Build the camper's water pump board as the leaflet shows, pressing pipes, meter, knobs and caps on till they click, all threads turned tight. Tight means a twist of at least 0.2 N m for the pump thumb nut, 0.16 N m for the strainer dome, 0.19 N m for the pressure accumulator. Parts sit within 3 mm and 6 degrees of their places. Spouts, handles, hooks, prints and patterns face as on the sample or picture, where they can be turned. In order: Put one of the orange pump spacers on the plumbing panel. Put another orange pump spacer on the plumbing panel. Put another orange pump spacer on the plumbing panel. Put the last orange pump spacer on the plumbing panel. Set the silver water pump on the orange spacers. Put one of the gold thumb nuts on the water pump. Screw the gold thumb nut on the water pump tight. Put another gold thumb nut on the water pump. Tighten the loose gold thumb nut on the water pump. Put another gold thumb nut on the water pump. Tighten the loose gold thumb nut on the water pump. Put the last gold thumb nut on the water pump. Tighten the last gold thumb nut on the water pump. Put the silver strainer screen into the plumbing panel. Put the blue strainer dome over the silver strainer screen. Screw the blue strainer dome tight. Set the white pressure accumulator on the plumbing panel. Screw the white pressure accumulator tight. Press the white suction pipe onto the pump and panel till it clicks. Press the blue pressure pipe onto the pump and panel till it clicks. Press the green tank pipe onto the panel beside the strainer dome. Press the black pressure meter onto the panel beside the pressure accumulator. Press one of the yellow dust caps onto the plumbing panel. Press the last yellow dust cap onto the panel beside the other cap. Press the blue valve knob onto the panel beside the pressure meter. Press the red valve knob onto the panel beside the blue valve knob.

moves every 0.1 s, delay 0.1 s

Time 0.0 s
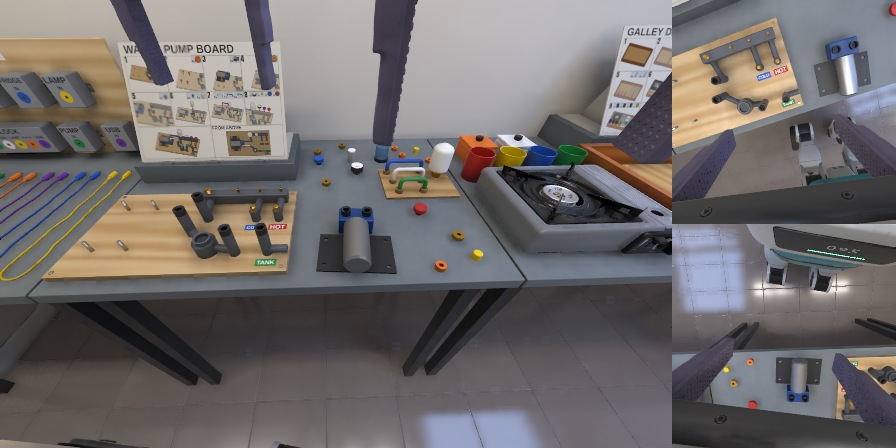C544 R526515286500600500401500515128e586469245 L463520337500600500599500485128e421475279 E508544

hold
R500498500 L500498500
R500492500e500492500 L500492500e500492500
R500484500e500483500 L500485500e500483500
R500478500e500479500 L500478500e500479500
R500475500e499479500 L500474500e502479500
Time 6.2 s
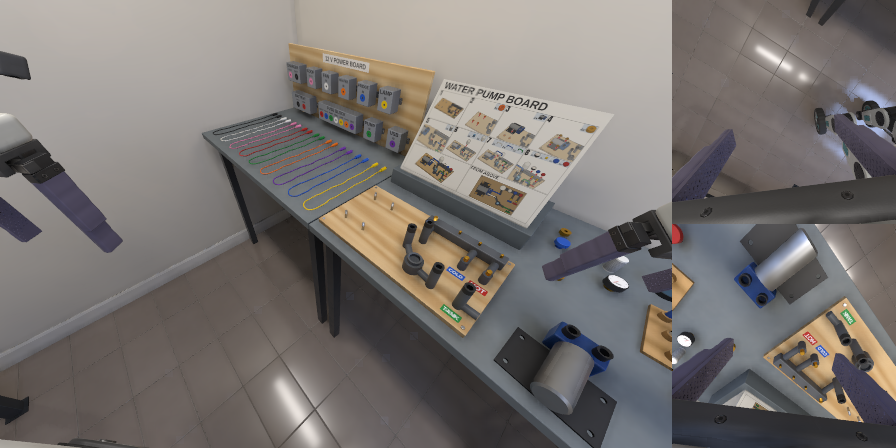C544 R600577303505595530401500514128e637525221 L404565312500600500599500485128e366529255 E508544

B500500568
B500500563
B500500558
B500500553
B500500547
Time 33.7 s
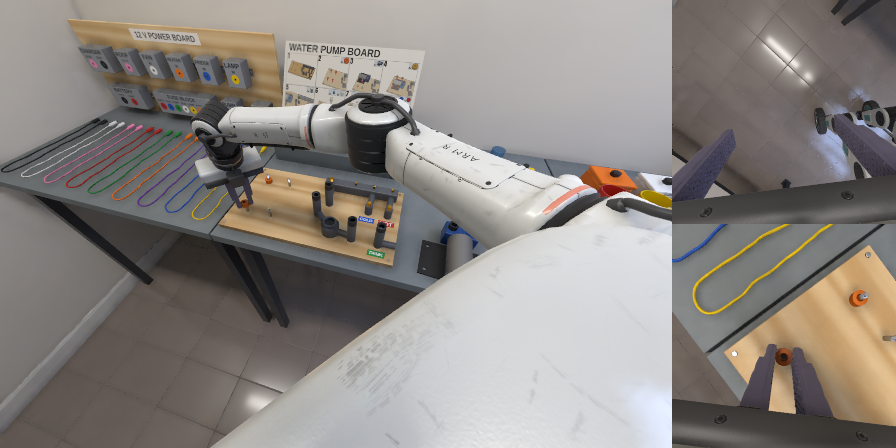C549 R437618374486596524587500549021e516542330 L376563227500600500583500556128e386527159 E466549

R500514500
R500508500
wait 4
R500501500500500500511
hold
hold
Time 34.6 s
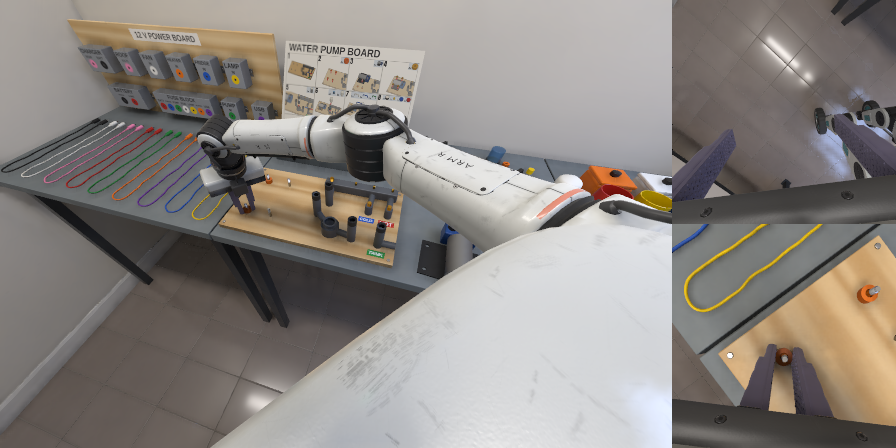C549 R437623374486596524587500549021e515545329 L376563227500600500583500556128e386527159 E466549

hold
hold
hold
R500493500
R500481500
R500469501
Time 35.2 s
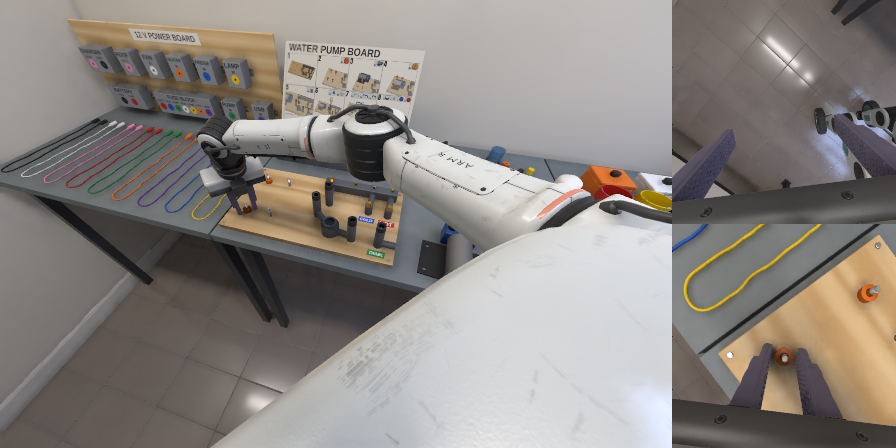C549 R437622374486596524587500549032e515545329 L376563227500600500583500556128e386527159 E466549

R500460500
R500459500
R500465500
R500478500
R500491499
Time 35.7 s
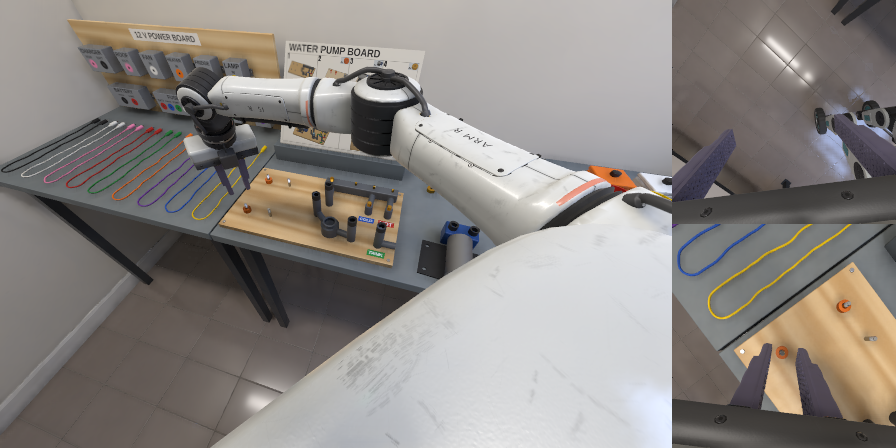C549 R437602374486596524587500549032e517535331 L376563227500600500583500556128e386527159 E466549

R500498500
hold
hold
hold
hold
B501500495
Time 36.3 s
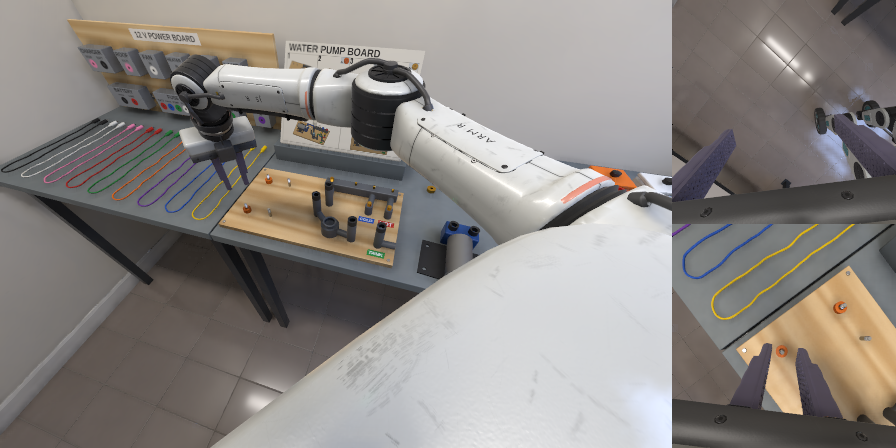C549 R437600374486596524587500549032e517534331 L376563227500600500583500556128e386527159 E466549

B501500487
B501500477
B501500468
R501500500 L500500501 B502500460
B502500453
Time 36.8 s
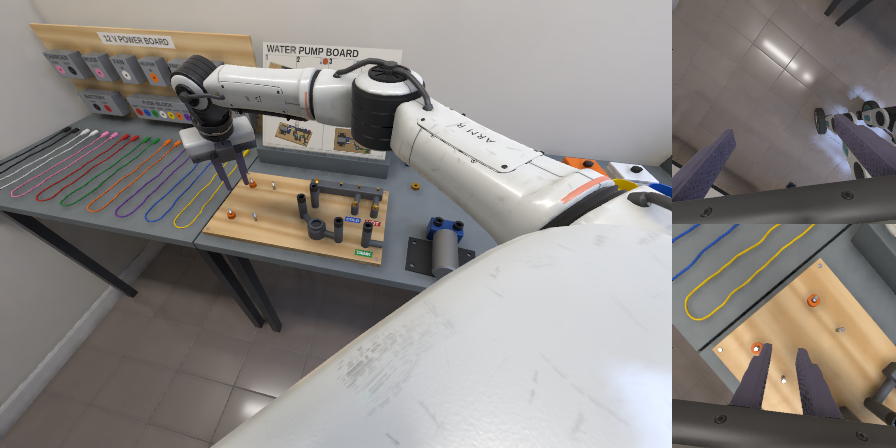C549 R437600374486596524587500549032e515534331 L375563227500600500583500556128e387527157 E466549

R501501501 L500500501 B502500446
B503500439
R501500500 B503500433
L500500501 B503500428
B503499425
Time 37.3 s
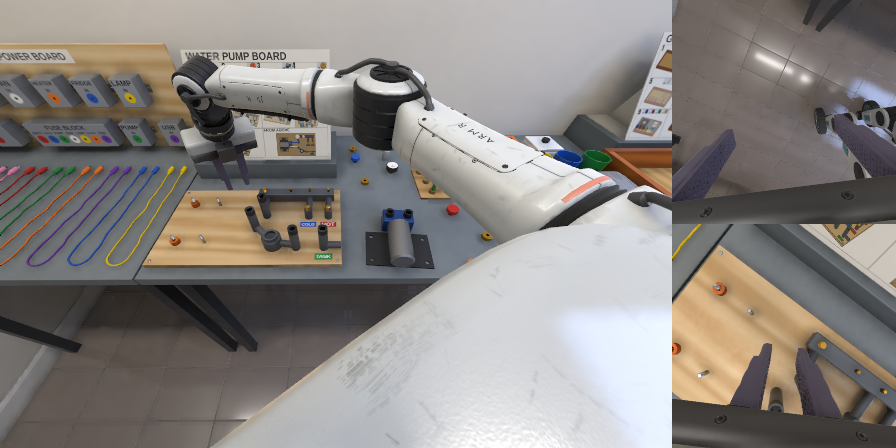C549 R438600374486596524587500549032e514534331 L375563227500600500583500556128e388526155 E466549

R501499500 B503499423
R501500501 B503500422
B503500421
L500500500 B504500421
B504500423
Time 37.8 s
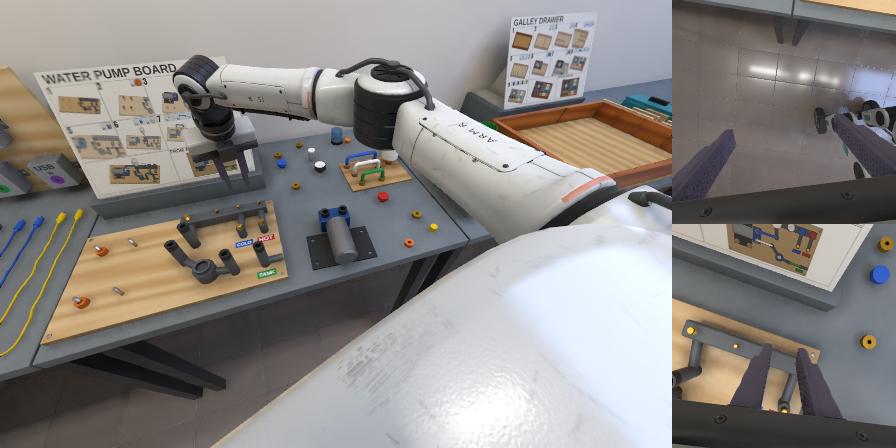C549 R438600374486596524587501549032e514534331 L375563227500600500583500556128e388526155 E466549

R500500500500501499500 B503500427
B502500431
B503500435
B503500441
B502499448
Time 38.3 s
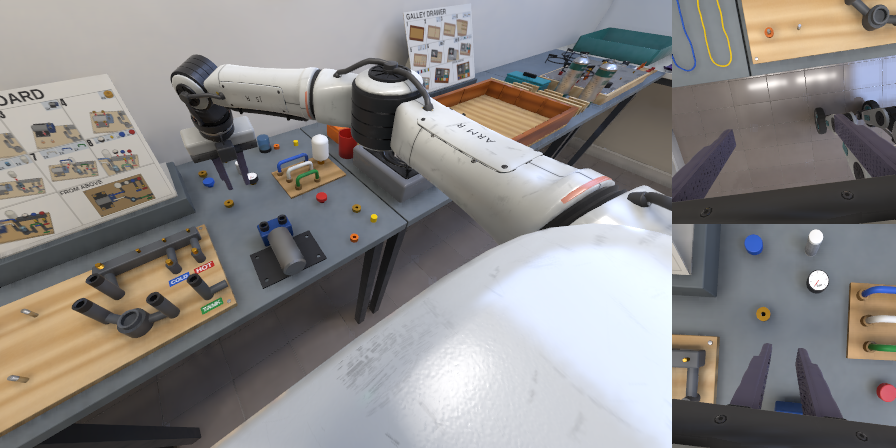C549 R438600374487596524588500548032e514534331 L375563227500600500583500556128e387526156 E466549

R499500499 L500500499 B502499456
B502500464
B501500472
B500500480
R500500499500499500500 L500500499 B500500490
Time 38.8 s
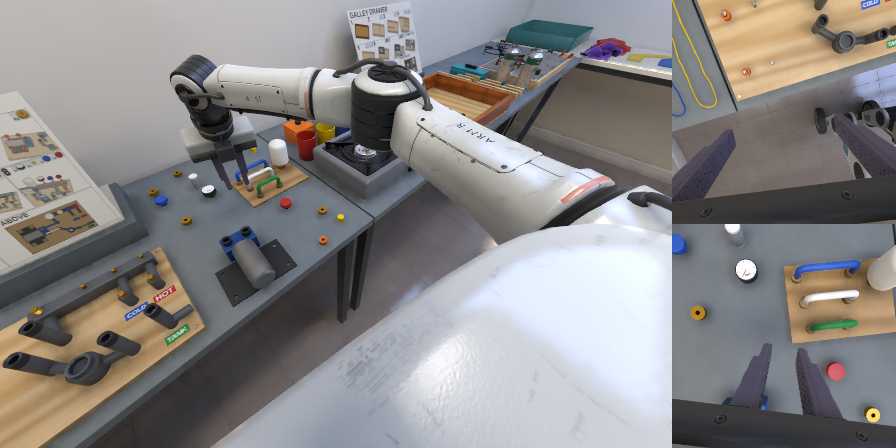C549 R438600374487596524588500548032e516534331 L376563227500600500583500556128e386526158 E466549

R499500499 L500500498
hold
hold
hold
hold
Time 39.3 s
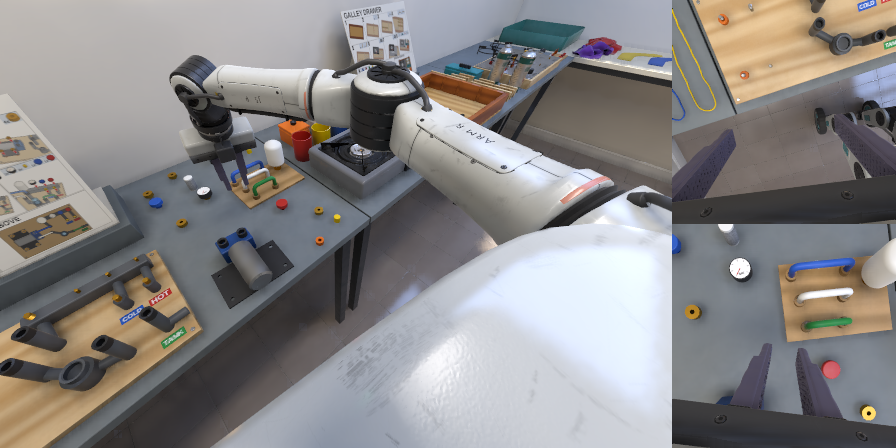C549 R437600374487596524587500549032e517534331 L375563227500600500583500556128e386527159 E466549

R513502494498500499512
R528506486496500498500
R544510480494500497500
R556514474493500496500
R561518471492500495500
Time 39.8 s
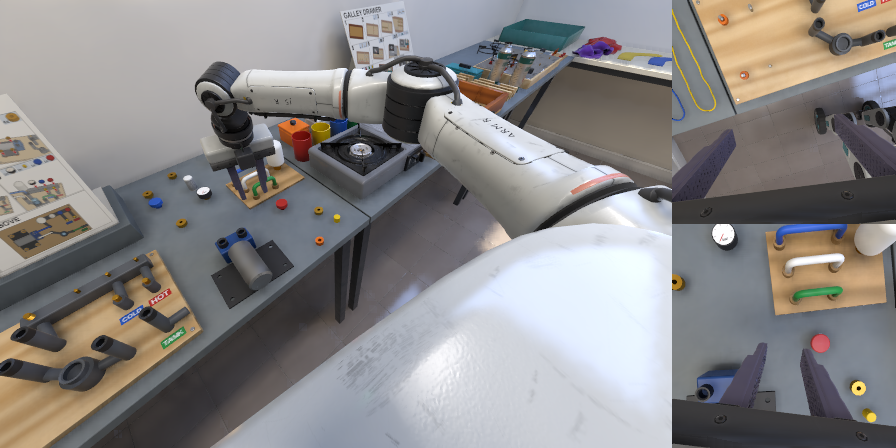C549 R452603367490598518587500549044e528534336 L375563227500600500583500556128e386527159 E466549

R561520470491500495500
R560523470491500495500
R558524472491500495500
R547520478493500496500
R532515484495500497500
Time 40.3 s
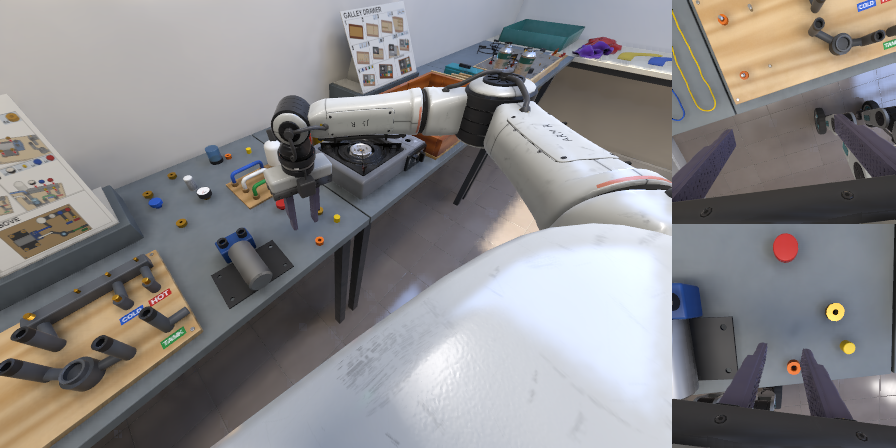C549 R484615351497600504587500549044e558539340 L375563227500600500583500556128e386527159 E466549

R517509491
hold
R500500500499500499500
hold
hold
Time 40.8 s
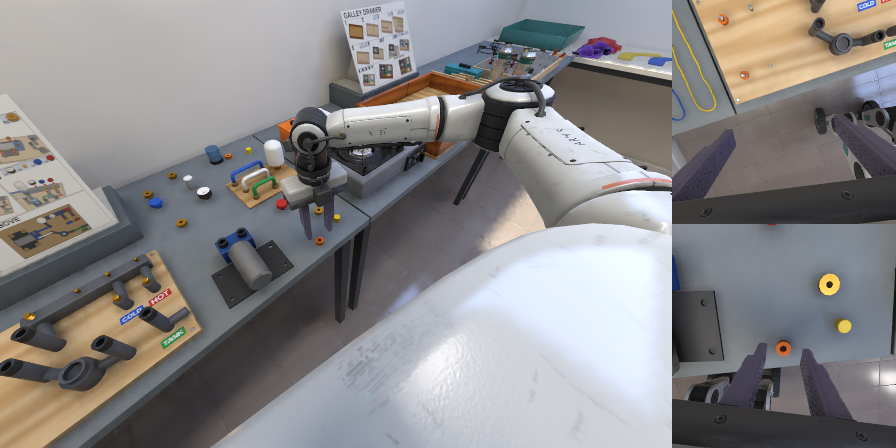C549 R490618348500600500587500549044e564540339 L375563227500600500583500556128e386527159 E466549

R501509499
R502518498
R501522498
R500520499
R500512499
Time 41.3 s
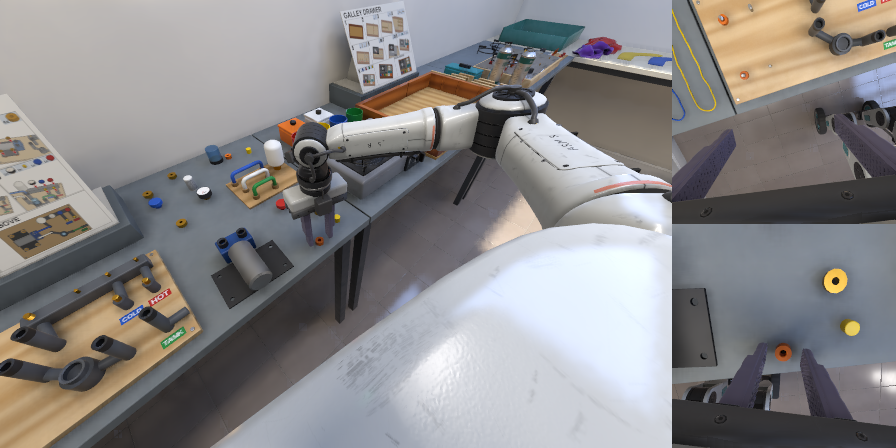C549 R491625347500600500587500549044e564543339 L375563227500600500583500556128e386527159 E466549

R500504500
hold
R500500500500500500460
R500500500500500500460
R500499500500500500460
Re498495501
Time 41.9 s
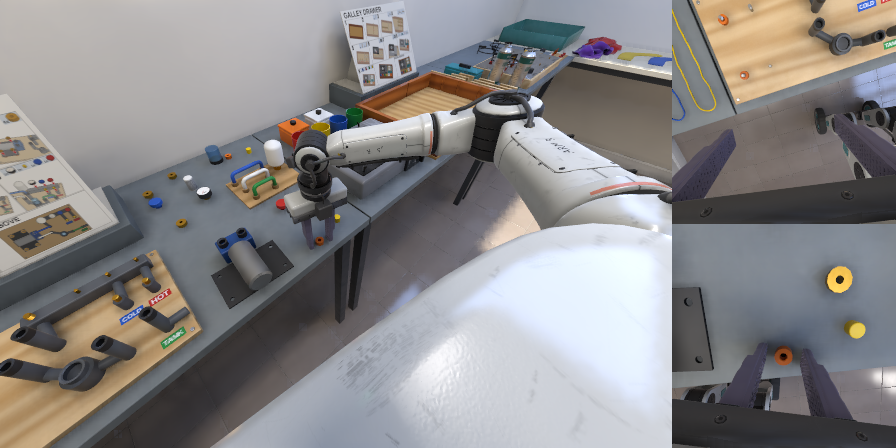C549 R491627347500600500587500549044e564545339 L375563227500600500583500556128e386527159 E466549

R500500500500500500469
hold
hold
hold
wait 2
R500490500
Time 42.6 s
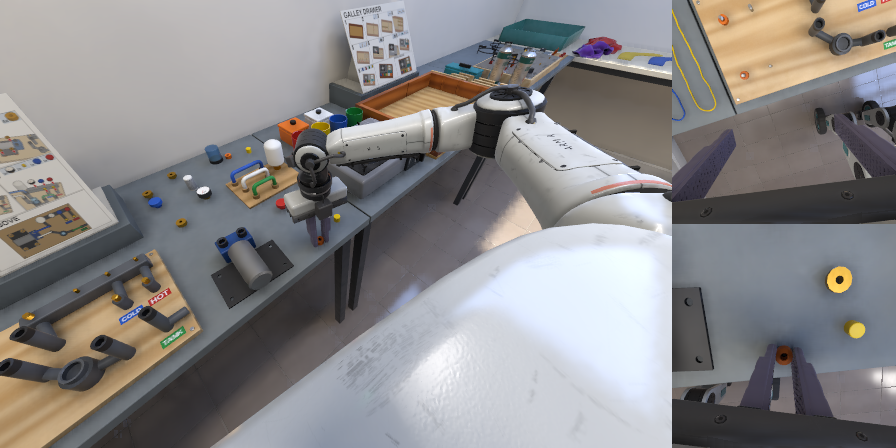C549 R491627347500600500587500549020e563543339 L375563227500600500583500556128e386526159 E466549

R500478500
R500467500
R500462500
R500466500
R500475500
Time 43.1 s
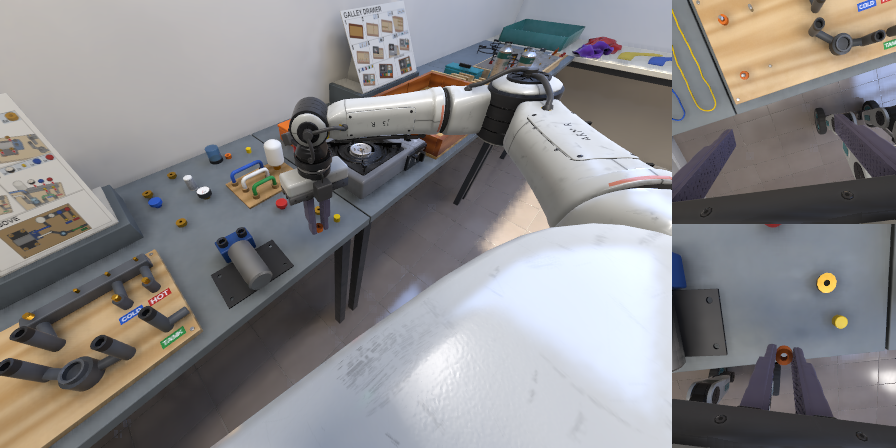C549 R490612347500600500587500549020e565538340 L375563227500600500583500556128e386526159 E466549

R500486500
hold
hold
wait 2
B500500501
B502500506
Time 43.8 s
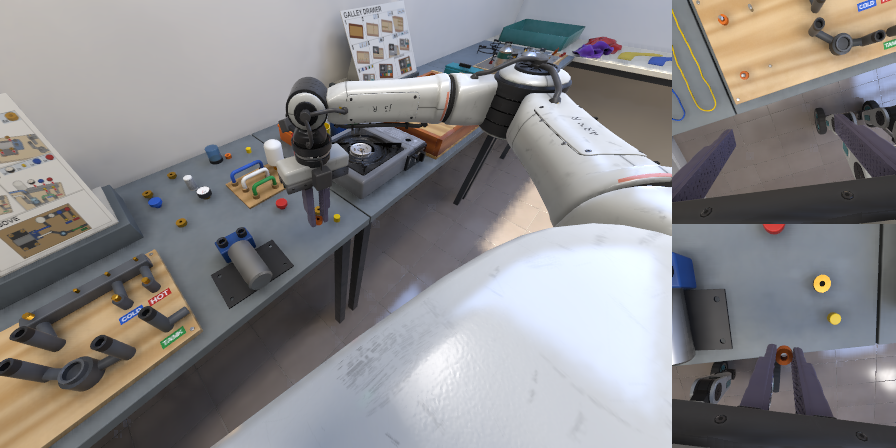C549 R491607347500600500587500549020e565535340 L375563227500600500583500556128e386526159 E466549

B506500515
B510500525
L499501500 B513501535
R499500500 B517501545
R498500500 B520501553
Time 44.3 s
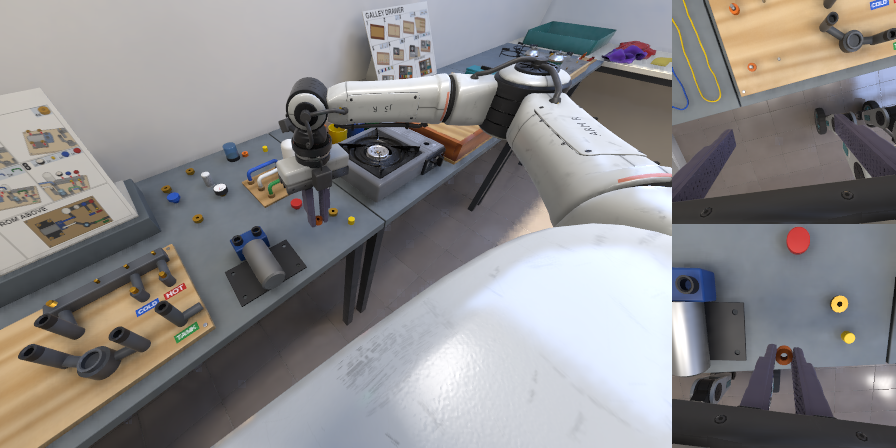C549 R490607347500600500587500549020e565535339 L375563227500600500583500556128e386527159 E466549

L499500499 B522501560
B525501566
L500500499 B527502571
B528502575
R499500499 B528502577
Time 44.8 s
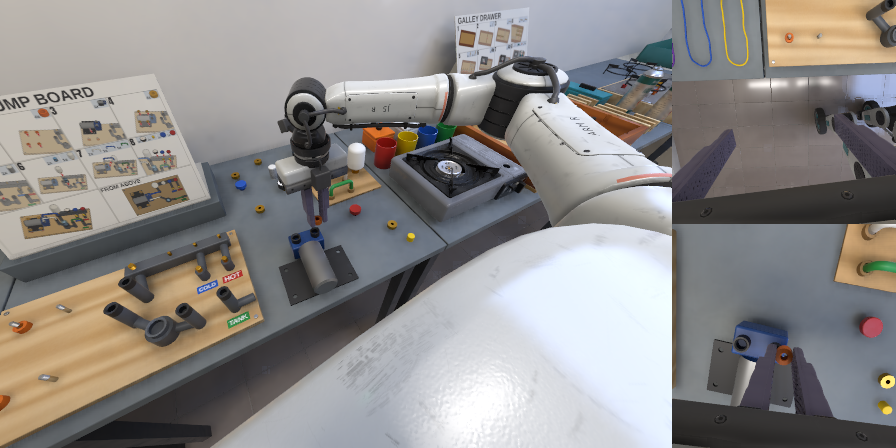C549 R490607347500600500587500549020e565535340 L375563226500600500583500556128e386527159 E466549

B529502577
B529502576
B528502574
B526502570
B524502565
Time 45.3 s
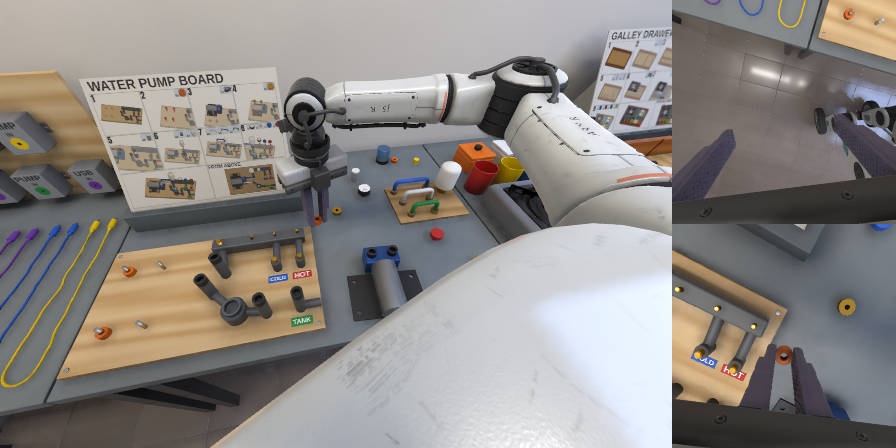C549 R490607347500600500587500549020e565535339 L375563226500600500583500556128e386527158 E466549

B522501559
B519501552
R501500501 B516501543
L500500500 B512500534
B509500524
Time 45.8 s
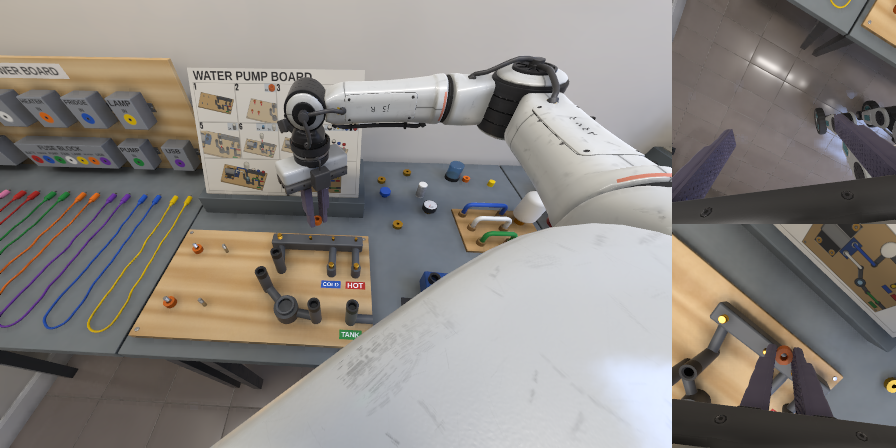C549 R490607347500600500587500549020e565535340 L375563226500600500583500556128e386527158 E466549

L501499501 B505500513
R502500500
hold
L501500500
hold
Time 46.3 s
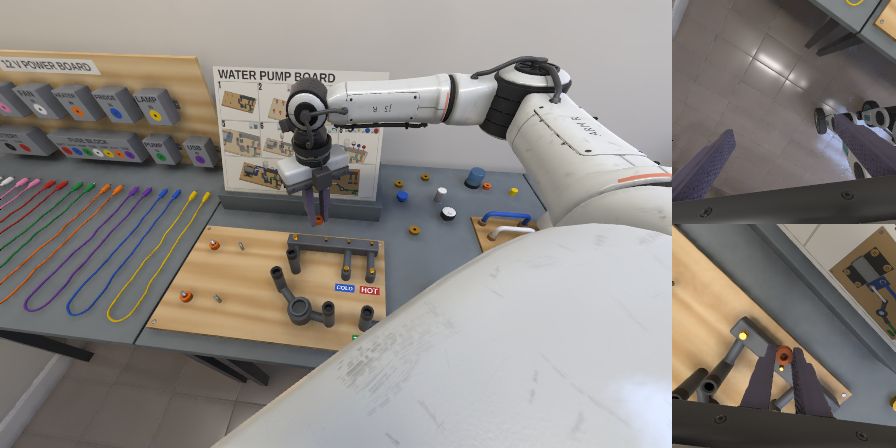C549 R491607347500600500587500549020e565535340 L375563227500600500583500556128e386527159 E466549

R499500500
hold
hold
R495491499
R487484498500501500500
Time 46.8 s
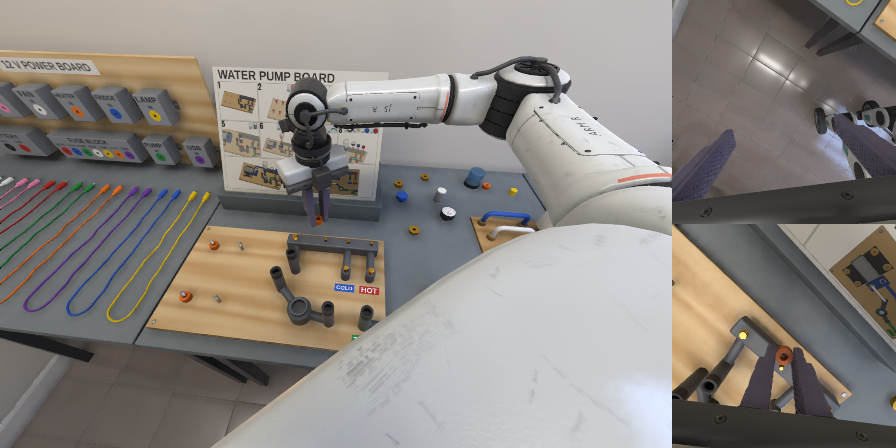C549 R490607347500600500587500549020e565535340 L375563227500600500583500556128e386526159 E466549

R472489495500502500500
R457499492500502500500
R445507491500503500500
R438511490501503500500
R437515489501503501500
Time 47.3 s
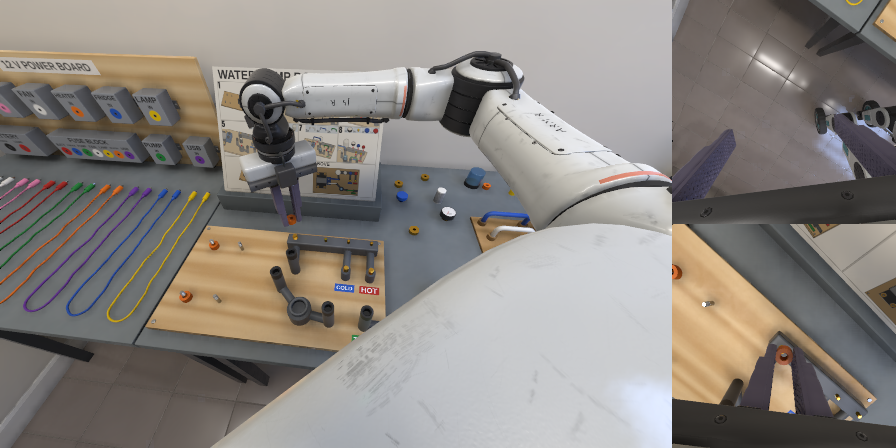C549 R472604344501600499589500546020e547534340 L375563227500600500583500556128e386526159 E466549

R440517489501504501500
R452516492
R467513495501502501500
R484508498
hold
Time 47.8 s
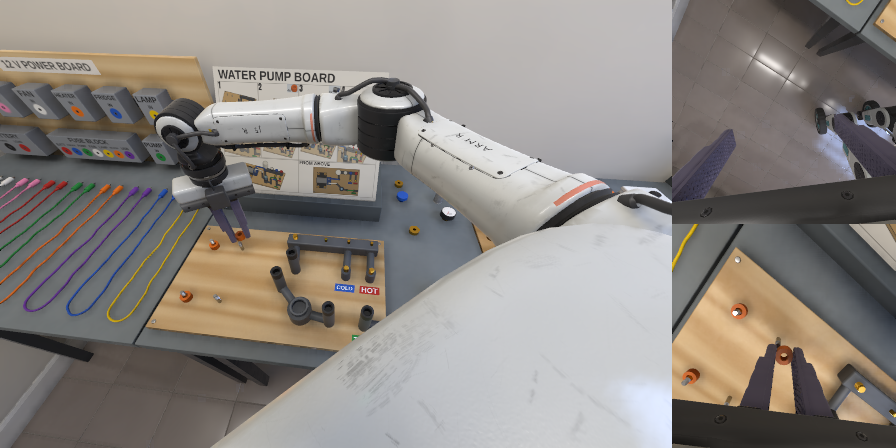C549 R444612339501600500591499541020e518539331 L376563227500600500583500556128e386526159 E466549

hold
hold
R500507501
R500514501
R500518501
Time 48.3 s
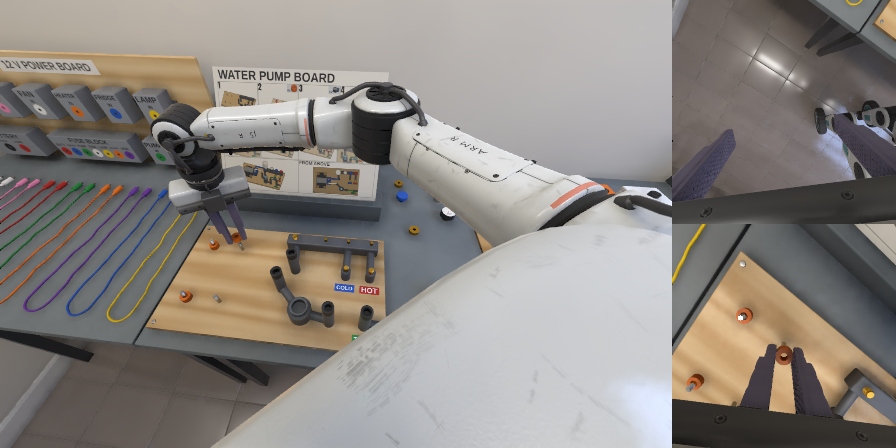C549 R443613339500600500592500540020e517540331 L375563227500600500583500556128e386527159 E466549

R500518500
R500517501500500500500
R500514501
R500508501
hold
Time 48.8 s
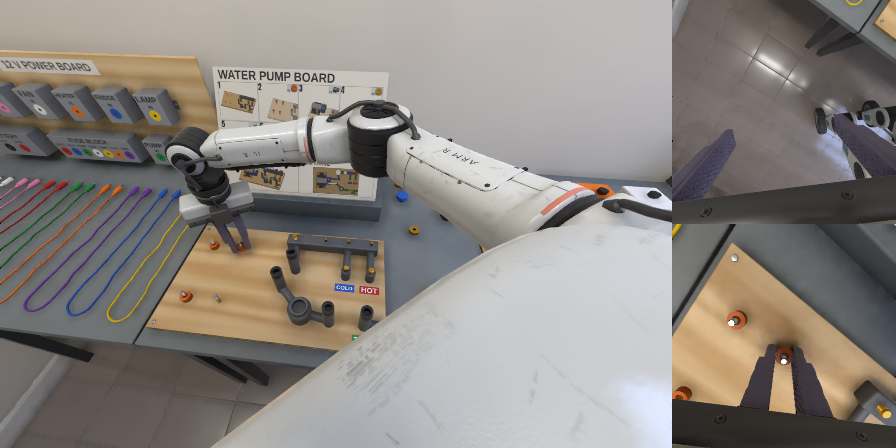C549 R443622339500600500591500540020e516545330 L375563227500600500583500556128e386527159 E466549

hold
R500500501500500500512
hold
hold
hold
R500498500
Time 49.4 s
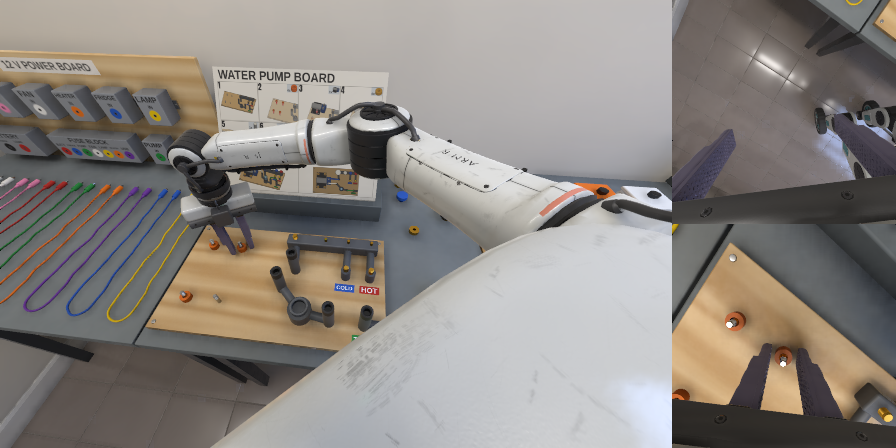C549 R443623339500600500591500540032e516545330 L375563227500600500583500556128e386527159 E466549

R502488500
R507477501500500500511
R521472503
R536472505
R549476508500500500500
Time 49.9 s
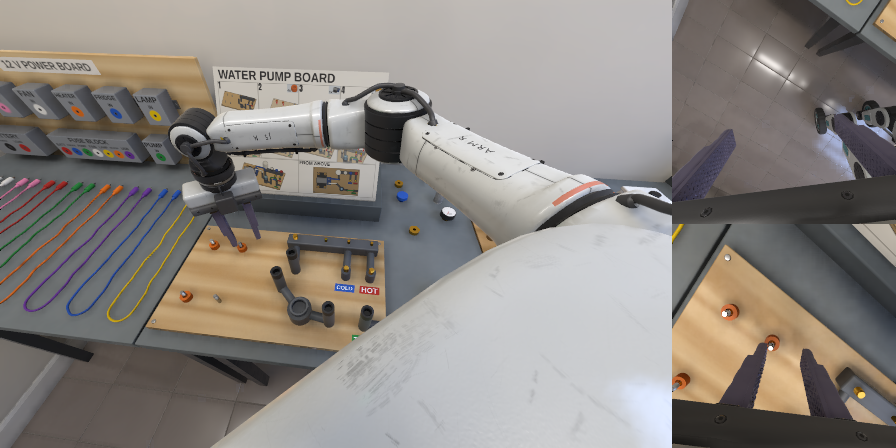C549 R449613341500600501591500540043e522540333 L376563227500600500583500556128e386527159 E466549

R558482510500500500500
R561486511500499500500e562489511
R561487512501499500500
R561487513501499500500
R562488514501499500500
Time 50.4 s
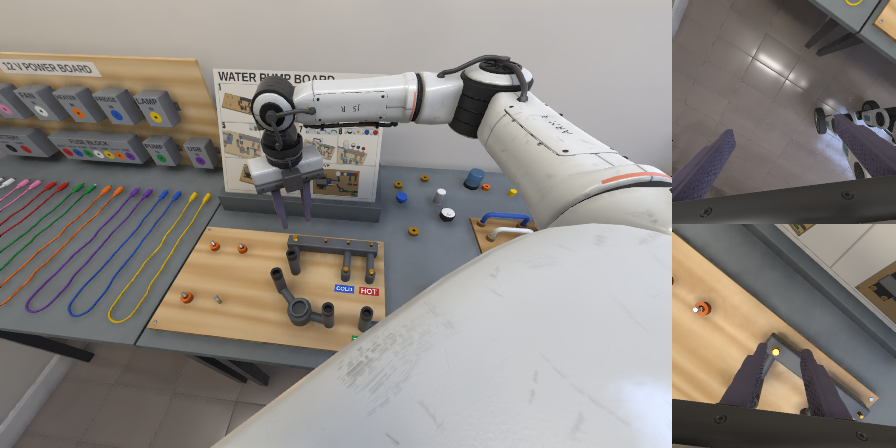C549 R481605346498600503591500541043e554535340 L375564227500600500583500556128e386527159 E466549

R561488515502499500500
R561488516503498501500
R561489517503498501500
R560491517503498501500
R559494518503498501500
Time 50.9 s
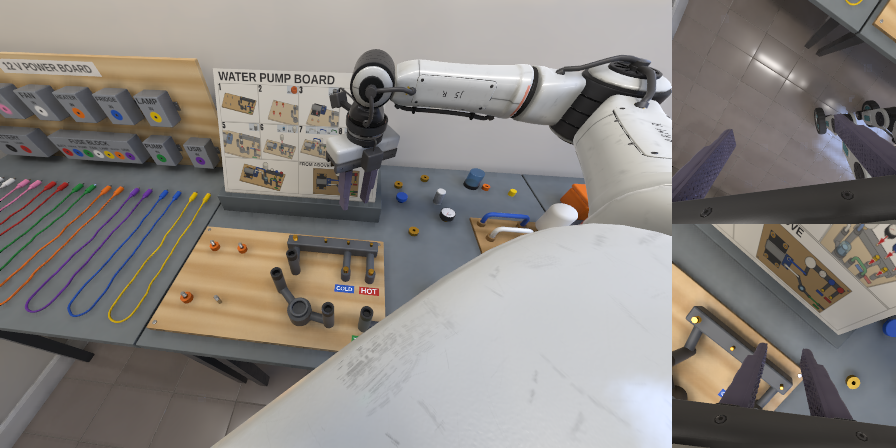C549 R515598355495600508590501544043e588534333 L375564227500600500583500556128e386527159 E466549

R560497520504498501500
R560502521504498501500
R559506521504498502500
R558508523505497502500e531505463
R558508523506497502500e526505465
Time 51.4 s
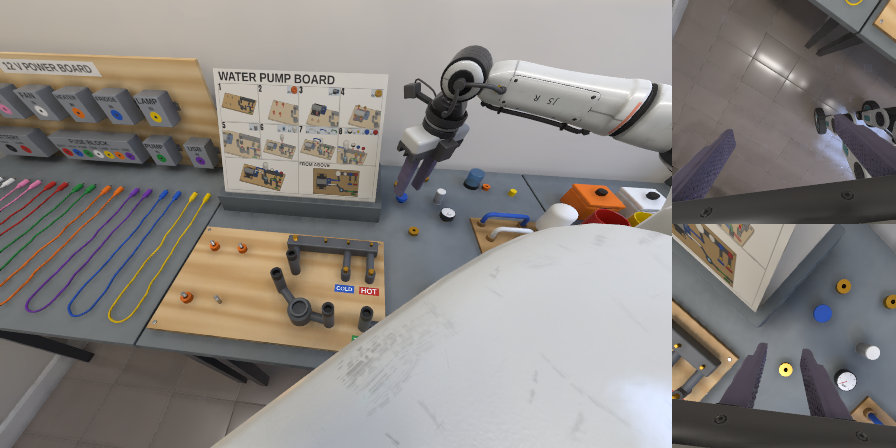C549 R548598367491598515588501548043e613535313 L375564227500600500583500556128e386527159 E466549

R557508524506497503500e521504467
R557508525506497503500e517504471 Le499500501
R557509525507497503500
R555510526507496504500
R556511527507496504500
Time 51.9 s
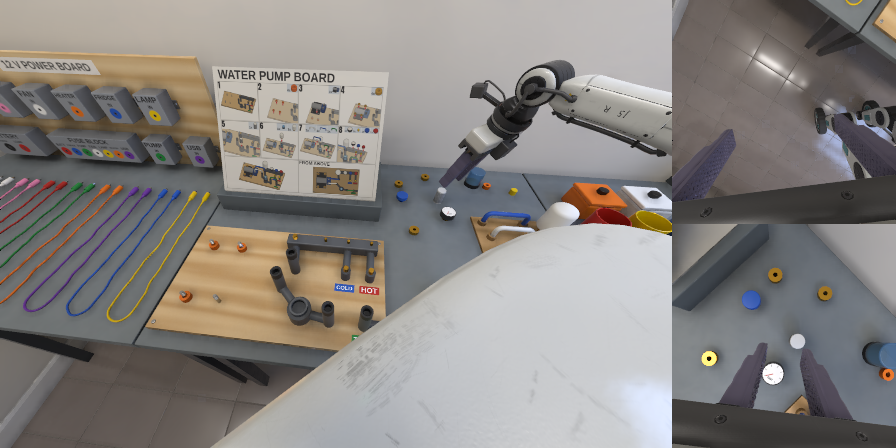C549 R580602380483595526585501553043e624536296 L375563227500600500583500556128e386527159 E466549

R555510528508496504500
R554511528508496504500e498504502
R552511528508496504500e495506511
R547511527507496504500
R542512524506496504500
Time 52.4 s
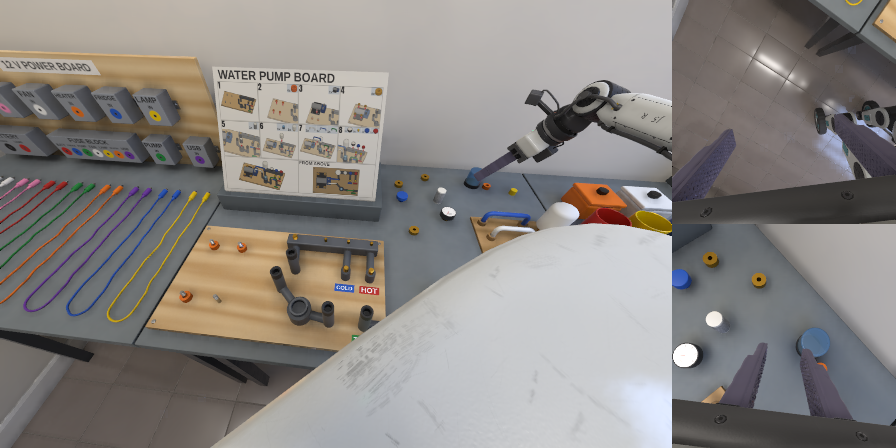C549 R610608396472589537580501560043e624538296 L375563227500600500583500556128e386527159 E466549

R530515519505497503500
R517518512504499501500
R508514506
R503506502
hold
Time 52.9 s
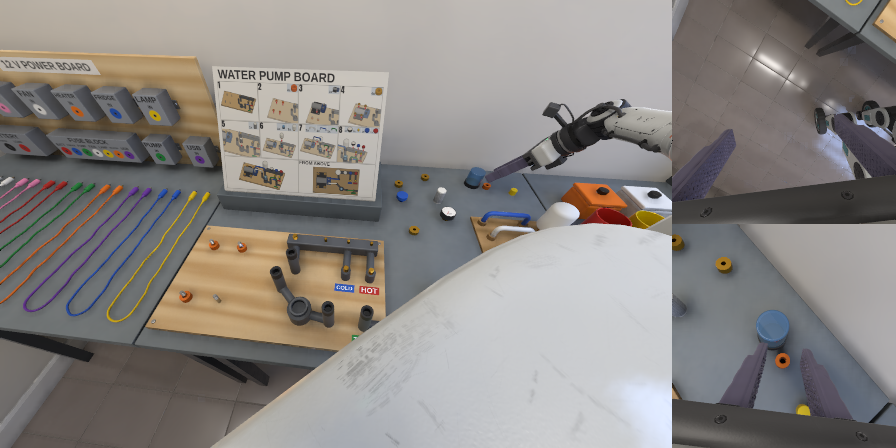C549 R622616403467585541578500562043e617538308 L375563227500600500583500556128e386527159 E466549

hold
R499509501
R499518501
R500521501
R501519501
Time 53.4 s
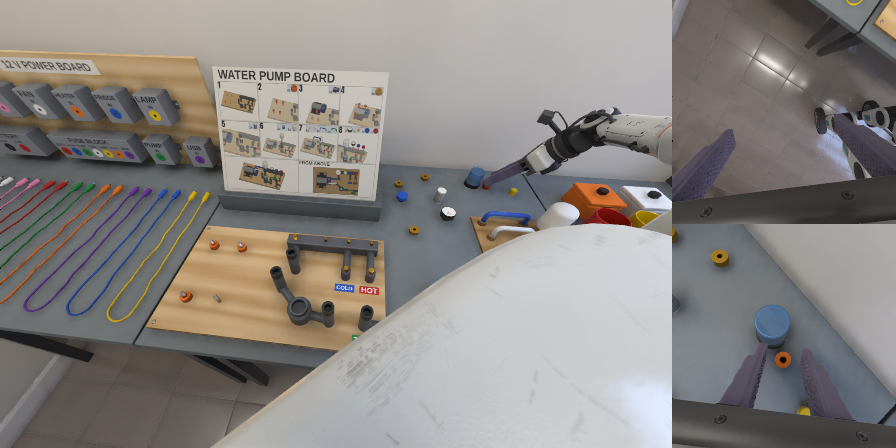C549 R622621403467585541578500562043e615538310 L375563227500600500583500556128e386527159 E466549

R501512500
R500504500
hold
R500500500500500500460
R500500500500500500460
R500500500500499500460
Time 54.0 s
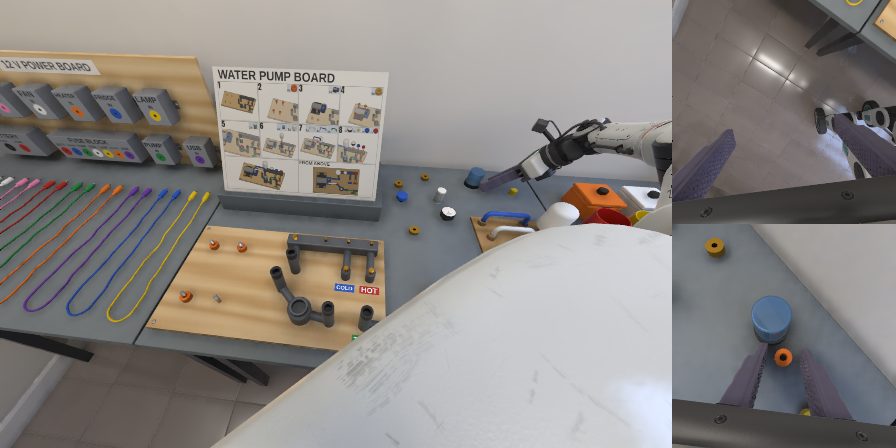C549 R622625403467585541578500562043e612539314 L375563227500600500583500556128e386527159 E466549

R500500500500500500469
R500500500500500500500
hold
hold
hold
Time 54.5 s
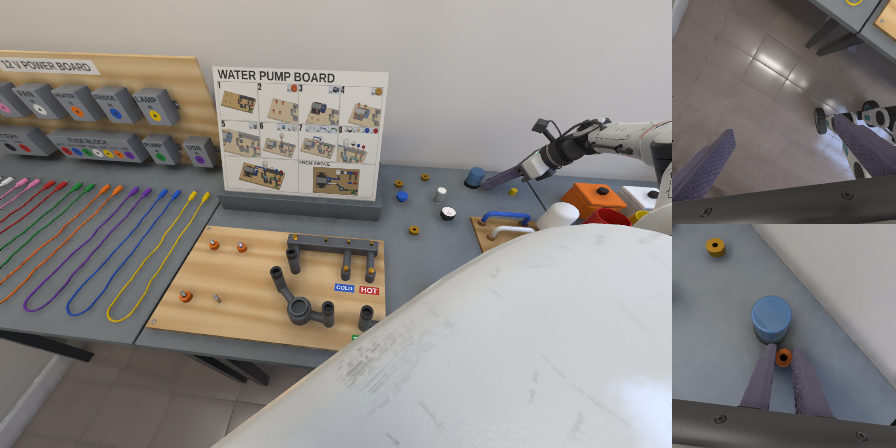C549 R622625403467585541578500563021e612539314 L375563227500600500583500556128e386527159 E466549

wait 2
R500489500
R500477500
R499466500
R499459500
R500456499
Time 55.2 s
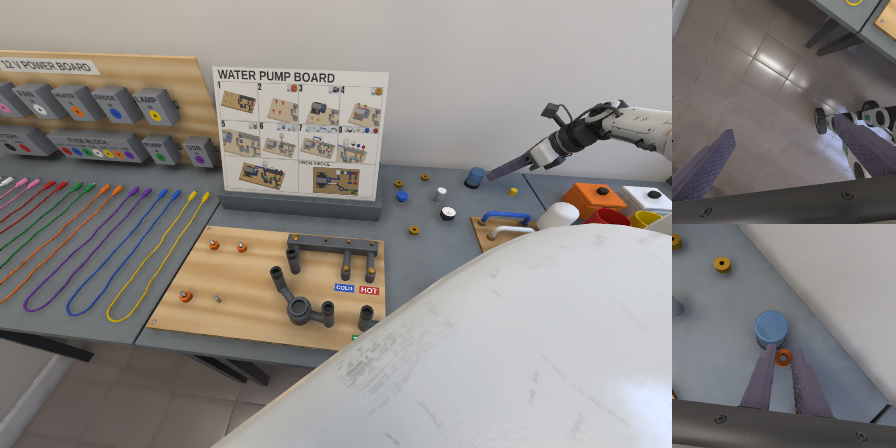C549 R622614403467585541578500563021e616538309 L375563227500600500583500556128e386527159 E466549

R501457499
R500464500
R500474500
R500487500
R500496500
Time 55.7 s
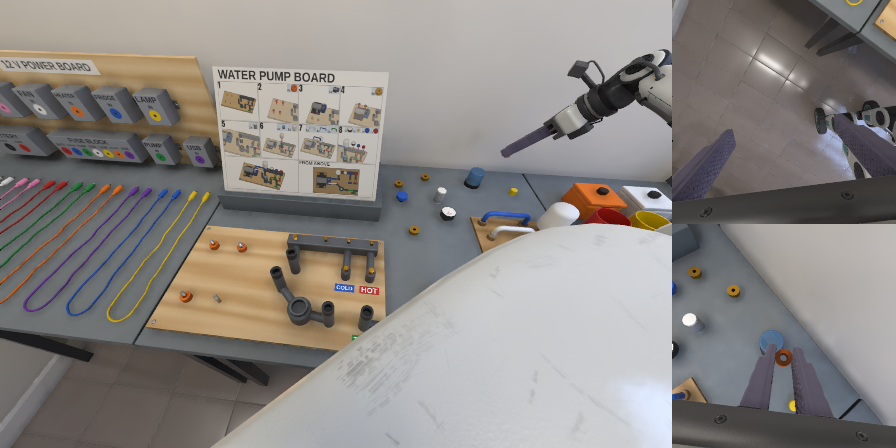C549 R622594403467585541578500563021e619537304 L375563227500600500583500556128e386527159 E466549

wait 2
B499500500
B492500500
B480500500
B465500500
R502499498 B453500499
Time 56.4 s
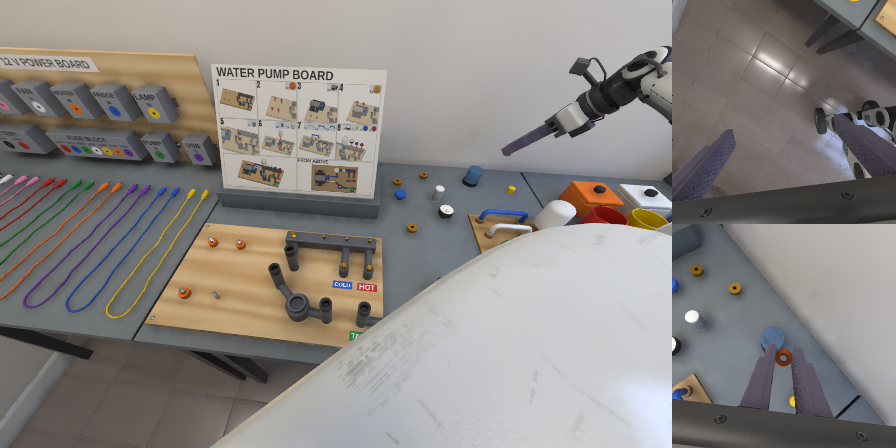C549 R622594403467585541578500563021e620536304 L376563227500600500583500556128e386527158 E466549

B446500499
B443500500
B443500500
B447500500
B455500500
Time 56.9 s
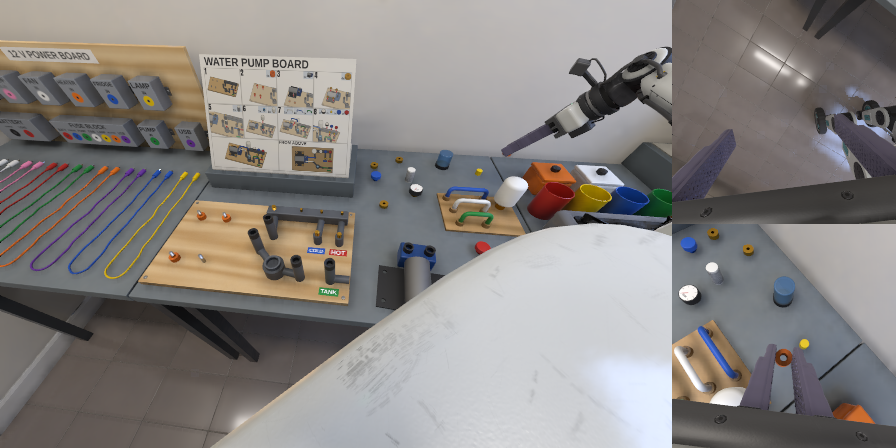C549 R622594403467585541578500563021e619537305 L375563227500600500583500556128e386527159 E466549

B466500500
B480500499
hold
hold
hold
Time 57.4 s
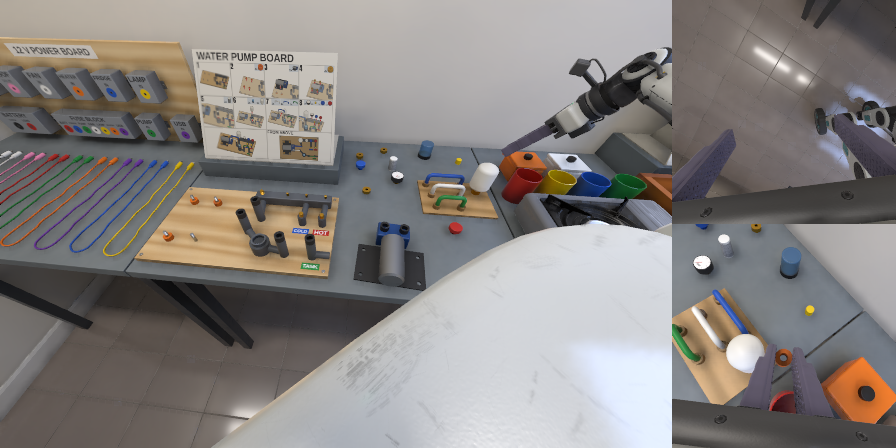C549 R622594403467585541578500563021e619537305 L375563227500600500583500556128e385527159 E466549

hold
hold
hold
hold
R495491499
